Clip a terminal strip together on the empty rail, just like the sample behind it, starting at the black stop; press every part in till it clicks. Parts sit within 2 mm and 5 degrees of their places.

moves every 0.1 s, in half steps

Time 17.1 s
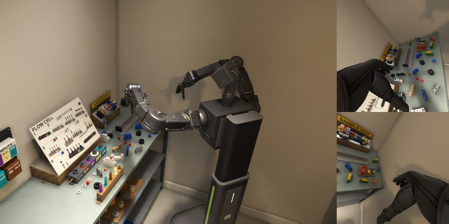C529 R541716695500600500456500590081t513490603i518589604m503590605r489590602l476588586e624650687 L461709622500600500544500410081t513510603i518411604m503410605r489410602l476412586e500672533

R502498498 L502498498
Rm500499500
Ri498500500m500484499r500491501l500498501
Ri496500500m500463488r500464495l502480506
Ri496500500m501452468r502446473l505455497
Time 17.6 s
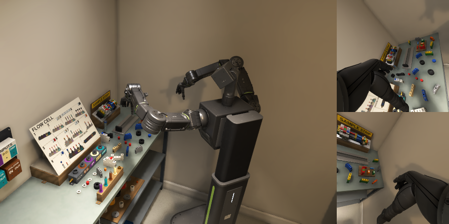C529 R541715695500600500456500590078t513490603i516589604m503573604r489578603l477583588e624650687 L461709622500600500544500410081t513510603i518411604m503410605r489410602l476412586e500672533

Ri497500500m502463463r502455456l506448474 L504498499
Rm502483472l504466460
Rr501496480l502488467
Rm500499494l500499487
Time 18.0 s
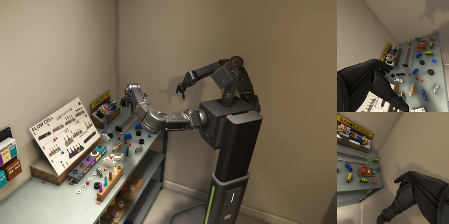C529 R541715695500600500456500590061t513489603i513589604m505537567r491533560l482532555e624650687 L461709622500600500544500410081t513510603i518411604m503410605r489410602l476412586e500672533

Rm500500496r500501496l500500496
Rr500501496l500501498 B500500502
Rl500501498 B501501508
B502502516
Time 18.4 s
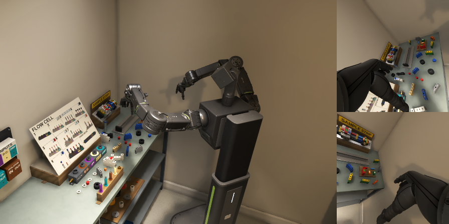C529 R539715695500600500455500589061t513489603i513589604m505537563r492534556l482533550e623650687 L461709620500600500545500411081t513510603i518411604m503410605r489410602l476412586e500672532

R502500498 B503503524
B503503532
B504504539
B505505546
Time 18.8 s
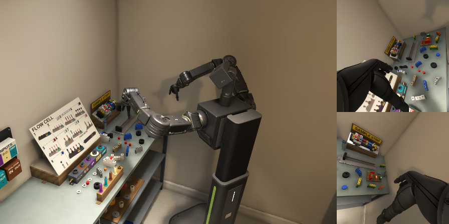C529 R527716688500600500446500584061t513489603i513589604m505537563r492534555l482533550e613650689 L456709606500600500554500416081t513510603i518411604m503410605r489410602l476412586e504672523

B505506553
B506506559
R502498498 B507507565
B507507570
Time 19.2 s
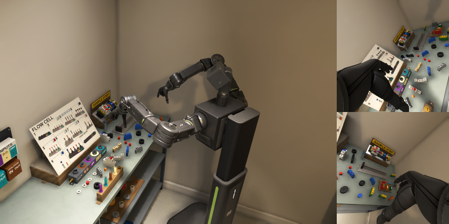C529 R508716674500600500432500573061t513489603i513589604m505537563r492534555l482533550e593650690 L452709580500600500568500427081t513510603i518411604m503410605r489410602l476412586e514672508

B507508574
B508508578
B508509581
B508509583
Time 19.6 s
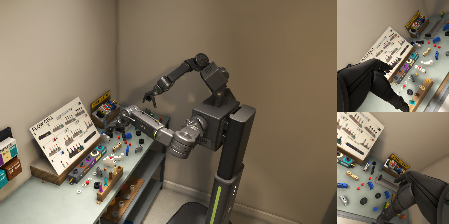C529 R487716650500600500417500556061t513489603i513589604m505537563r492534555l482533550e566650685 L454709547500600500583500444081t513510603i518411604m503410605r489410602l476412586e531672491

B508509585
B509509586
B509510586
B509510584
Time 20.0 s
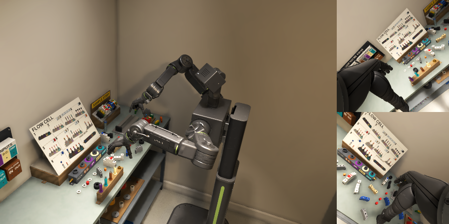C529 R471715620500600500406500533061t513489603i513589604m505537563r492534555l482533550e539650674 L465709511500600500594500467081t513510603i518411604m503410605r489410602l476412586e553672476

B508509583
B508508581
B507508578
B507508573
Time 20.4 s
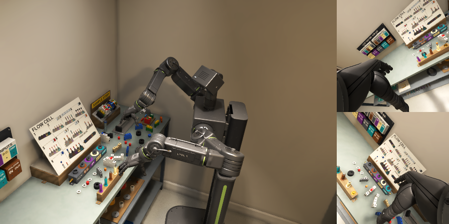C529 R463715589500600500401500510061t513489603i513589604m505537563r492534555l482533550e516650657 L483709482500600500599500490081t513510603i518411604m503410605r489410602l476412586e577672469

B507508569
B507507564
B506506559
B505505552
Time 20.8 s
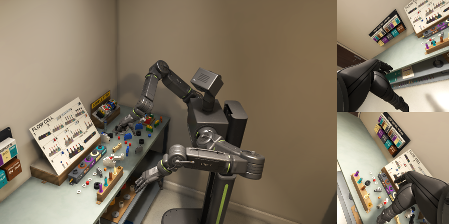C529 R462716566500600500400500494061t513489603i513589604m505537563r492534555l482533550e502650640 L500709464500600500600500506081t513510603i518411604m503410605r489410602l476412586e597672466

B505505545
B504504538
B503503531
B502502523
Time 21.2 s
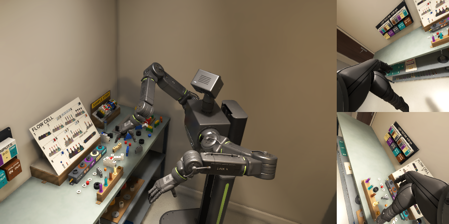C529 R464716549500600500402500481061t513489603i513589604m505537563r492534555l482533550e495650628 L514709453500600500598500519081t513510603i518411604m503410605r489410602l476412586e610672467

B502502515
B501501507
hold
hold
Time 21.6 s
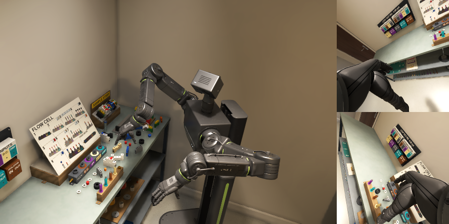C529 R465716547500600500402500479061t513489603i513589604m505537563r492534555l482533550e493650625 L516709451500600500598500521081t513510603i518411604m503410605r489410602l476412586e613672467

hold
hold
hold
hold
R503502503495502495500
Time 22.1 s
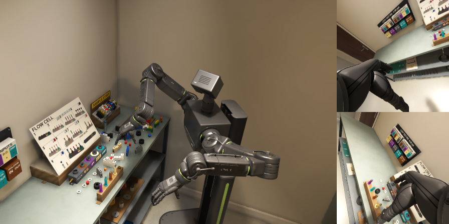C529 R465715547500600500402500479061t513489603i513589604m505537563r492534555l482533550e493650625 L516709451500600500598500521081t513510603i518411604m503410605r489410602l476412586e612672467

R509506506485508484500
R517512508472516469500e484518535
R525516510457526454500e478526554
R532516511442536436500e473538574
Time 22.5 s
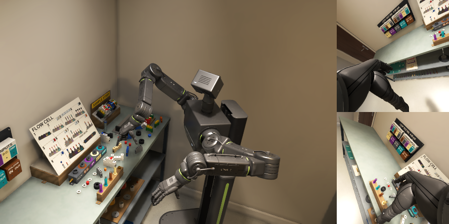C529 R467717547513598488402511485061t513489603i513589604m505537563r492534555l482533550e491652630 L516709451500600500598500521081t513510603i518411604m503410605r489410602l476412586e612672467

R536508512428548419500e471552596
R531492515415562403500e472570617
R522472521406576387500e481582633
R503450533397590373500e494596648
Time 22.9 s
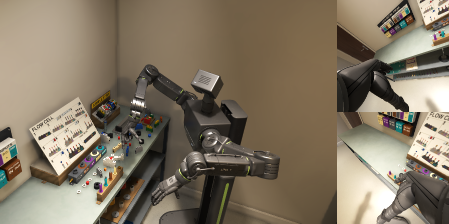C529 R473717547544568441416554500061t513489603i513589604m505537563r492534555l482533550e487662647 L516709451500600500598500521081t513510603i518411604m503410605r489410602l476412586e613672467

R474430554392604359500e512606658
R438420585386616348500e535616667
R401422626384624339500e561620669
R369440674381632332500
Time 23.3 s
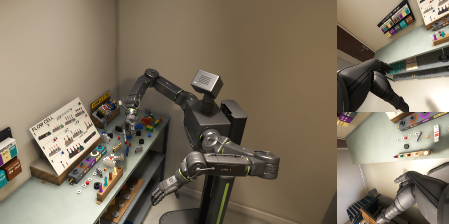C529 R465702556515488402478596485061t513489603i513589604m505537563r492534555l482533550e490678672 L516709451500600500598500521081t513510603i518411604m503410605r489410602l476412586e613673467

R352472725378636330500
R355516775374640331500
R379562815372644337500
R422606843372648345500
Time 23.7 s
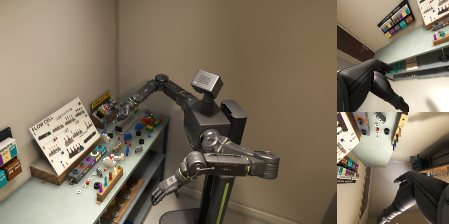C529 R442699589432460439523567430061t513489603i513589604m505537563r492534555l482533550e510695696 L516709451500600500598500521081t513510603i518411604m503410605r489410602l476412586e613673467

R473644854366650345500
R531670849353652349500
R588678827344656363500
R635668788346660382500
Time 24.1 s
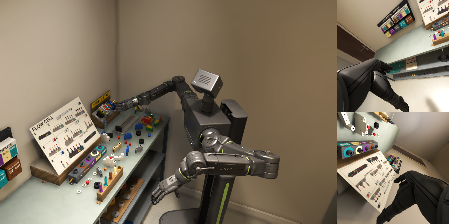C529 R437727653412538529464487408061t513489603i513589604m505537563r492534555l482533550e541699708 L516709452500600500598500521081t513510603i518411604m503410605r489410602l476412586e612673467

R668648740358658403500
R681622690374652423500e654472489
R681596644394642440500e631472480
R665572606414626452500e608466477
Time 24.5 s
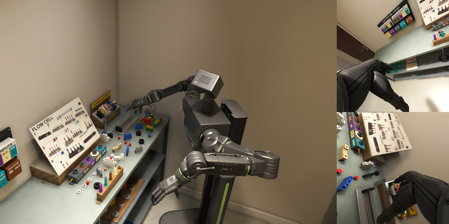C529 R466750687473592527404476485061t513489603i513589604m505537563r492534555l482533550e567696708 L516709452500600500598500521081t513510603i518411604m503410605r489410602l476412586e612673467

R641550576434606463500
R610534551451582473500
R577520531469556483500
R544510516482532490500
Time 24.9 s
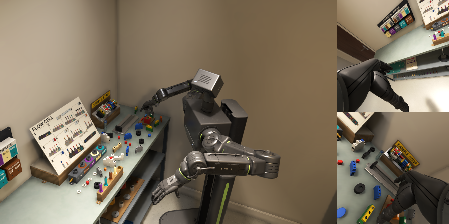C529 R486757697497600503408496538061t513489603i513589604m505537563r492534555l482533550e579692704 L517709452500600500598500521081t513510603i518411604m503410605r489410602l476412586e612672467

hold
hold
hold
hold
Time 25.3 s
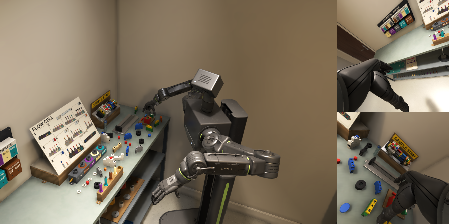C529 R489758698500600500410500544061t513489603i513589604m505537563r492534555l482533550e580692704 L516709452500600500598500521081t513510603i518411604m503410605r489410602l476412586e612672467

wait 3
R506510499
R513522499t500503501i500498501
R515544499t500508501i500492501
R511560498t500511501i500489501
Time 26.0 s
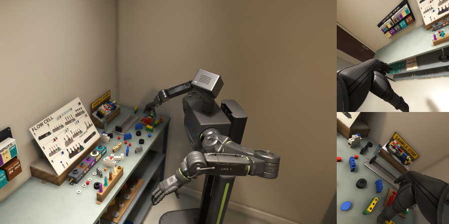C529 R490761697500600500410500544056t513492604i513586605m505537563r492534555l482533550e581692703 L516709452500600500598500521081t513510603i518411604m503410605r489410602l476412586e612672467

R506572499i500489500
R504576499
R504566499t500504500
R502552498t500507500i500496500
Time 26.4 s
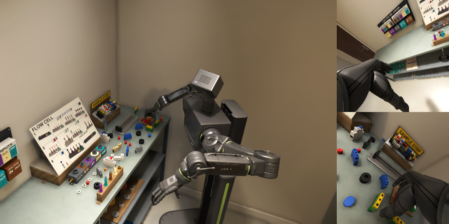C529 R491772697500600500410500544042t513501604i513575605m505537563r492534555l482533550e578696705 L516709452500600500598500521081t513510603i518411604m503410605r489410602l476412586e612672467

R502532500t500502500i499500500
hold
hold
Ri500501500
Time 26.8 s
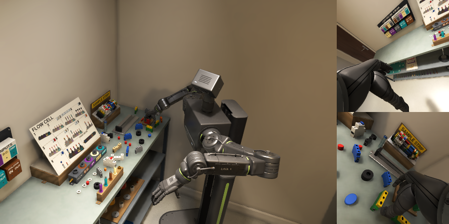C529 R491776697500600500410500544040t513503604i512575605m505537563r492534555l482533550e577698705 L516709452500600500598500521081t513510603i518411604m503410605r489410602l476412586e612672467

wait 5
R500506500500502498500
R498514500
R498526498502502500500
R498532498502502500500
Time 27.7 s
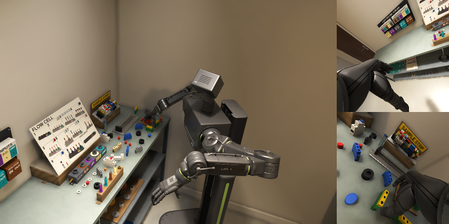C529 R491778697500600500411500545040t513503604i512575605m505537563r492534555l482533550e576699705 L517709452500600500598500521081t513510603i518411604m503410605r489410602l476412586e612672467

R498536498
R500534500500502500500t500503500i500496500
R500528500t500505500i500494500
R500522500i500494500
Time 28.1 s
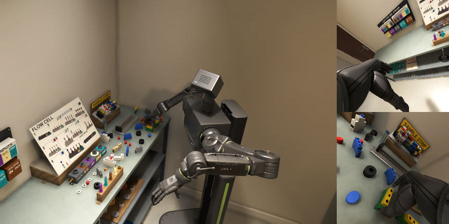C529 R491783697500600501411500546036t513505604i512572605m505537563r492534555l482533550e573701706 L516709452500600500598500521081t513510603i518411604m503410605r489410602l476412586e612672467

R500514500t500504500i500494500
Rt500503500i500495500
Rt500504500i500495500
Rt500504500i500495500
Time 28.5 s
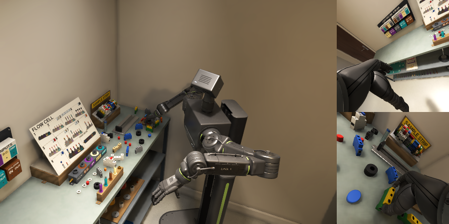C529 R491785697500600501411500546029t513510604i512566605m505537563r492534555l482533550e573702706 L516709452500600500598500521081t513510603i518411604m503410605r489410602l476412586e612672467

R500500500t500504500i500495500
Ri500497500
Rt500511499i501490499m500500498r500500498l501500498
Rt501518498i502484497m500500497
Rt501518497i502483496r500500497
Rt501520496i502481495m500500497l501500498
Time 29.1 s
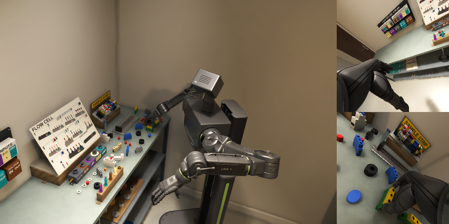C529 R491785697500600501411500546025t513512605i512563605m505537560r492534553l482533549e573702706 L516709452500600500598500521081t513510603i518411604m503410605r489410602l476412586e612672467

R500492500m500500497r500500498
R500474500r500500498l500500498
R494450501m500500497r500500498l500500498e513484497
R482426498500498500500e513478499
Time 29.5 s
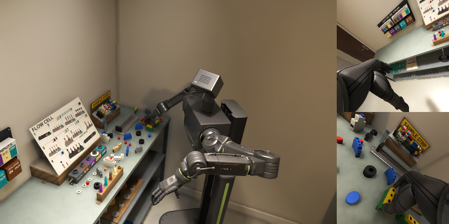C529 R490782697500600501411500546025t513512604i512563605m505537557r492534551l482533546e574701706 L516709452500600500598500521081t513510603i518411604m503410605r489410602l476412586e612672467

R458414497m500500497r500500498l500500498
R427416496500494500500
R397430496500494500500
R377448493500492500500m500501498r500501498l500501499
